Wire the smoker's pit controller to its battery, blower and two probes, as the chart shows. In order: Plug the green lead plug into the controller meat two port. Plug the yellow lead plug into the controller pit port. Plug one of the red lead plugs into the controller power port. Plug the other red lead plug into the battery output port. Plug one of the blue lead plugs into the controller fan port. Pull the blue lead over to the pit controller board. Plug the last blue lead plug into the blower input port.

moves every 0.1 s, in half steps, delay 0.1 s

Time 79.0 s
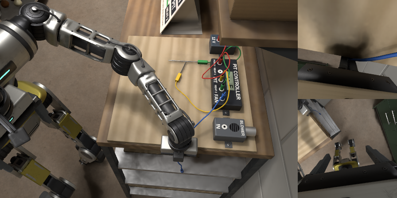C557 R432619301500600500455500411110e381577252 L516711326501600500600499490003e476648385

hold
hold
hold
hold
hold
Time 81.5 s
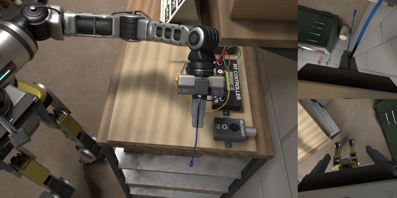C557 R432619301500600500455500411110e381577252 L526642324494565424600499491003e481636409

L483474593492500502500
L469496600
L461508600
L461514596502502500500
L463528592508502500500
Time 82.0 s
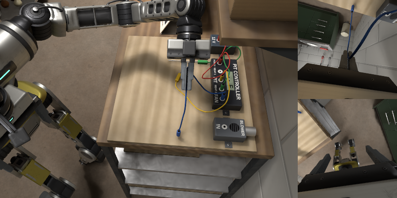C557 R432619301500600500455500411110e381577252 L519637349494560421600499492003e476640431

L465544590512502501500
L469556589514502499500
L474564585516500499500
L478570581518500499500
L482576579518500499500e449474559
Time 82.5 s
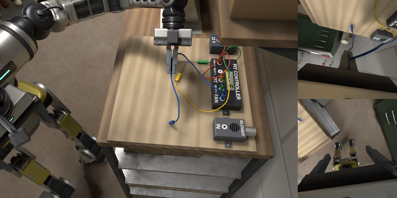C557 R432619301500600500455500411110e381577252 L510651373495569428600499492003e463640453

L486580575518500499500e453470550
L490582574518500499500e460468540
L494584574516502499500e468468530
L498584574516500499500
L501580566516500499500
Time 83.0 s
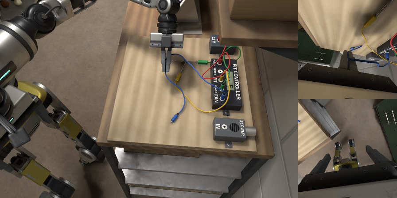C557 R432619301500600500455500411110e381577252 L507672393495580440600499491003e451632465

L501570556514500499500
L502552540
L503534526506500500500
L501516512
hold
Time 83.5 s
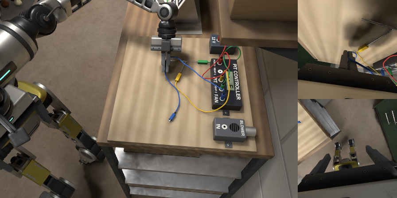C557 R432619301500600500455500411110e381577252 L508687404495585447600500490003e448629468

L500500500
hold
hold
L500500500500500500531
hold
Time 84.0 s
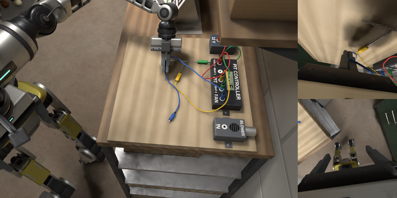C557 R432619301500600500455500411110e381577252 L508687404495585447600500490006e448630468

hold
hold
L500496500
L500476500
L500450498
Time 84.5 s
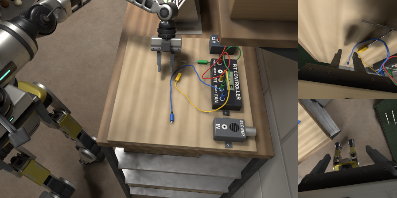C557 R432619301500600500455500411110e381577252 L508686404495585447600500490034e448630468

L501426490500502500500
L501414478498508500500
L507426450496520502500
L510450422494532504500
L511482402492536506500
